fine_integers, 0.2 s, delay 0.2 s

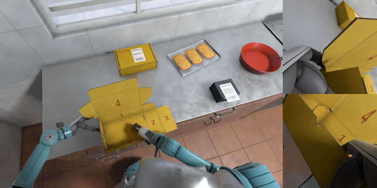R 316 -18 904, 16 16 -97, 83 51 22, 96, tips 16 -8 123, 21 106 124, 4 106 125. L 417 186 996, -25 -95 -20, -83 11 54, 88, tips 15 3 125, 21 -97 126, 4 -102 125. Base. Camera 147 39 1777, 43 -13 -89, -26 -97 1
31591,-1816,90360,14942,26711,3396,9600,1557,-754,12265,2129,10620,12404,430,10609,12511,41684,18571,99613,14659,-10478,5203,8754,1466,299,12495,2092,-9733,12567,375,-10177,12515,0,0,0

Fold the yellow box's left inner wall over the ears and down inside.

31091,-2146,88780,15227,27162,2539,8358,1556,-741,12293,2131,10573,12454,479,8454,12721,41607,16706,98192,16752,-9514,6376,3494,1654,-3285,12334,2044,-7366,12621,382,-8606,12501,8,3,-1
